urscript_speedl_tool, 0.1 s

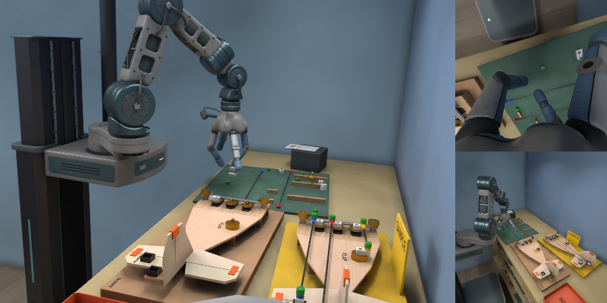R 15 359 1344, 0 100 0, 97 1 23, 22, tips 0 -20 158, 124 0 138, 0 21 157, -124 0 138. Base. Camera 1254, 1 24 97, 100 -4 0

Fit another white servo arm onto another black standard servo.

speedl(in_tool([0.147, 0.078, 0.024, -0.03, 0.01, -1.30]), a=5)
rq_move(220)
set_thumb([0.000, 0.000, 0.000])
set_index([0.000, 0.000, 0.000])
set_middle([0.000, 0.000, 0.000])
set_ring([0.000, 0.000, 0.000])
set_base([0.000, 0.000, 0.00])
